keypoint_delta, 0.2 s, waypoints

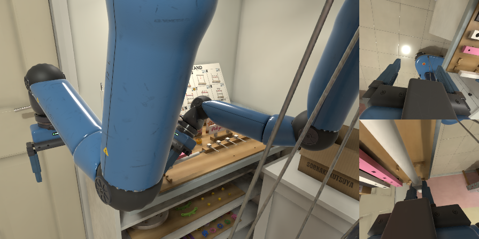R -47 415 646, -56 73 -39, 60 3 -80, 17. L -287 351 527, 0 100 0, 82 0 57, 94. Base. Camera 483, 1 37 93, 100 -2 0

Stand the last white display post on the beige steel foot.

R496483517520514496503516526 L500500500 B500500500
